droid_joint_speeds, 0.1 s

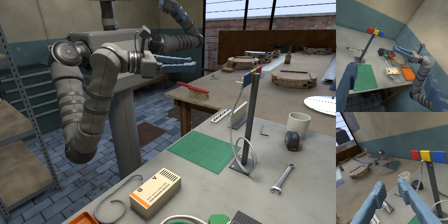R joints 32 18 -7 135 -142 90 -19, 495 -48 360, 52 84 -15, 82 -54 -18, 23. L joints 50 78 50 143 -81 108 33, 197 248 527, 73 -60 -33, -46 -79 40, 124. Camera 871 -576 495, -61 67 -42, 76 65 -5

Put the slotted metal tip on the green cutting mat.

[-0.59, -0.59, -0.02, -0.35, 0.06, -1.07, -0.41, 0.82, 0.00, 0.01, 0.00, 0.00, 0.01, -0.01, 0.01, 0.00]
